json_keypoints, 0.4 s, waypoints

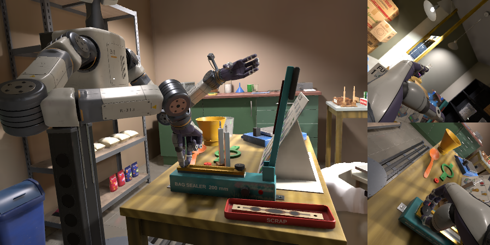R 427 -267 86, 0 0 -100, 9 100 0, 18, tips 15 30 124, 24 64 125, 6 62 125, -10 40 64, -21 39 57. L 607 51 380, 11 -99 12, -97 -14 -22, 96, tips 15 12 123, 21 -106 124, 4 -106 125, -13 -107 122, -28 -104 102. Base. Camera 572 -985 317, -19 97 -16, 98 18 -6
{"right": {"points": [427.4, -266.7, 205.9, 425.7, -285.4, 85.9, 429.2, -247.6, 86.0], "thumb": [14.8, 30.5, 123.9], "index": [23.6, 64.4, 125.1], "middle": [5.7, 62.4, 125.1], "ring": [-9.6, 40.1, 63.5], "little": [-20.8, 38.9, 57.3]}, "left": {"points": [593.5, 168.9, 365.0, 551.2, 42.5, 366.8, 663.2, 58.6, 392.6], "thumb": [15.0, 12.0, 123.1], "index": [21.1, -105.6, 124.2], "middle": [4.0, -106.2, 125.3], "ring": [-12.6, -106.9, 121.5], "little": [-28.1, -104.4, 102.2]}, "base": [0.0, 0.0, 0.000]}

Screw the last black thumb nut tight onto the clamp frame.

{"right": {"points": [427.7, -265.2, 205.8, 419.8, -273.9, 85.9, 434.9, -256.6, 85.8], "thumb": [16.9, 49.8, 117.4], "index": [22.4, 54.8, 122.2], "middle": [6.0, 52.9, 121.5], "ring": [-9.5, 40.0, 58.8], "little": [-20.3, 38.9, 54.6]}, "left": {"points": [593.3, 169.1, 365.1, 551.0, 42.7, 366.9, 663.0, 58.8, 392.7]}, "base": [0.0, -0.1, 0.000]}
